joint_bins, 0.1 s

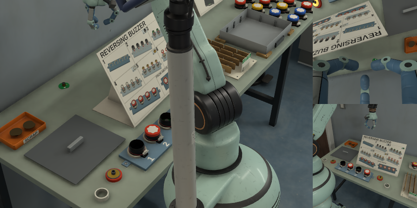R joints 19 30 72 0 73 -64, 547 -188 1131, 0 -3 -100, 70 72 -2, 27, tips 0 -21 132, 18 11 133, -19 11 132. Torso joints 312. Base. Camera -493 927 1996, 45 -63 -62, -81 -59 1

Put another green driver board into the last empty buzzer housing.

125 146 99 128 139 136 47 128 128 128 128 128 128 128 128 128 128 128 128 128
